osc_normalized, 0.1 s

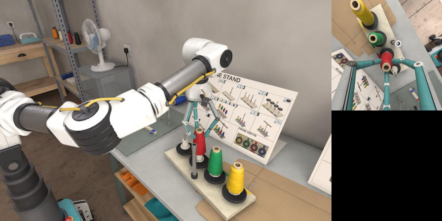R 552 -560 170, 1 -1 -100, -40 92 -2, 32, tips 0 -23 199, 19 11 198, -19 11 198. Base. Camera 73 -961 630, 55 67 -50, 75 -66 -6

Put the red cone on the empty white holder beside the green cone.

[0.002, 0.000, -0.036, 0.000, 0.000, 0.000, 0.80, 0.000, 0.000, 0.000, 0.000, 0.000, 0.000, 0.000, 0.000, 0.000, 0.000, 0.000, 0.000]
